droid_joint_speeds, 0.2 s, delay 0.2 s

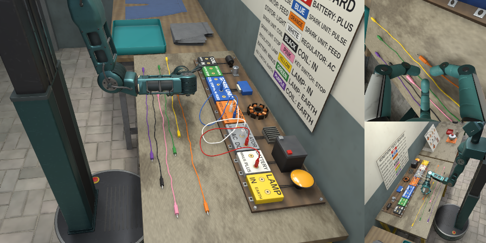R joints 9 2 91 74 -100 91, 386 140 50, -1 56 -83, 1 -83 -56, 23, tips 0 -20 136, 17 10 136, -17 10 136. Torso joints 746. Base. Camera 233 -894 755, 13 75 -65, 99 -14 3

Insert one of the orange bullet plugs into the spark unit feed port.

[0.00, 0.00, -0.01, 0.00, 0.00, 0.00, 0.84, 0.000, 0.000, 0.000, 0.000, 0.000, 0.000, 0.000, 0.000, 0.000, 0.000, 0.000, 0.000, 0.00]
